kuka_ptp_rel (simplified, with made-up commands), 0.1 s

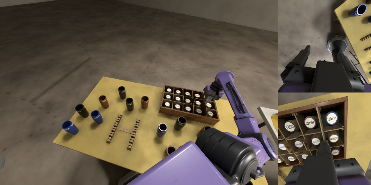R joints 148 129 52 93 -75 -129 64, 281 -662 109, 0 0 -100, -70 -71 0, 2. L joints 170 89 29 123 -29 -133 84, 379 376 302, 0 0 -100, 0 -100 0, 94. Torso joints 769. Base. Head -29 49. Camera 119 -38 702, 58 -32 -75, -48 -87 0

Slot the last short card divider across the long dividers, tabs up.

R: PTP_REL {A1 -0.76, A2 -0.26, A3 -0.40, A4 -0.27, A5 -0.49, A6 1.69, A7 -0.81}
R: GRIP(0.0)
L: PTP_REL {A1 0.01, A2 0.06, A3 0.00, A4 0.02, A5 0.00, A6 -0.06, A7 0.03}
